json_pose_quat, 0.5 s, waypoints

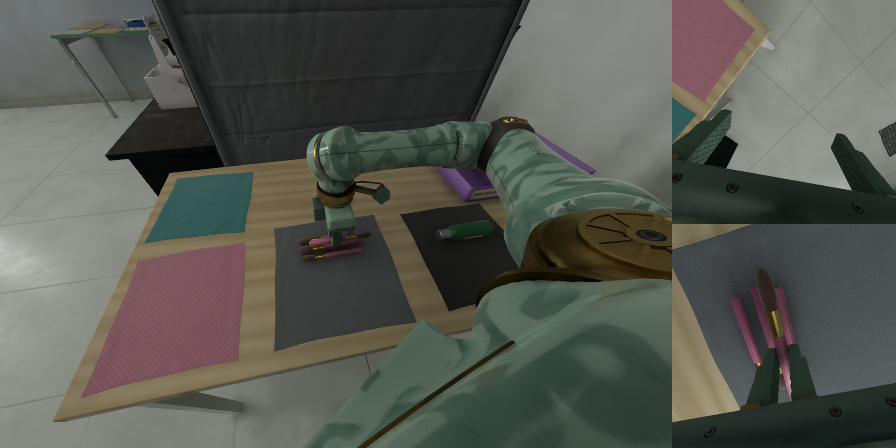R 420 -255 67, 1 0 -100, -87 49 0, 12. L 591 355 311, 0 0 -100, 0 100 0, 110. Base. Head -40 49. Camera 178 -51 474, 50 -43 -75, -65 -76 0
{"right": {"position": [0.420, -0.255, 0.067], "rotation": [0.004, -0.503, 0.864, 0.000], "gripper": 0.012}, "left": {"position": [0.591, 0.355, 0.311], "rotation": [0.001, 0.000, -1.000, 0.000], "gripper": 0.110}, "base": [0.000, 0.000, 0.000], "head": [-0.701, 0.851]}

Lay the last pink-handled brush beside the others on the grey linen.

{"right": {"position": [0.436, -0.232, 0.068], "rotation": [0.005, -0.525, 0.851, 0.001], "gripper": 0.000}, "left": {"position": [0.590, 0.356, 0.312], "rotation": [0.000, 0.000, -1.000, 0.000]}, "base": [-0.002, 0.000, -0.047]}
